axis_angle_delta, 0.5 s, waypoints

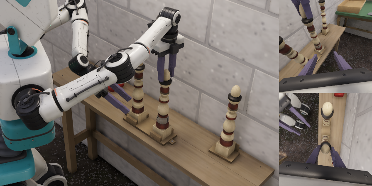R 593 -98 321, 0 0 -100, 96 29 0, 45. L 433 -79 211, 64 -33 -70, -46 -89 0, 72. Base. Camera -67 -1340 1256, 33 74 -59, 92 -39 2

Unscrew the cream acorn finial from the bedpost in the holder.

right position: 0.0 0.0 -0.1; rotation: 0.00 -0.01 -1.00 67.9
left position: 0.0 0.0 0.0
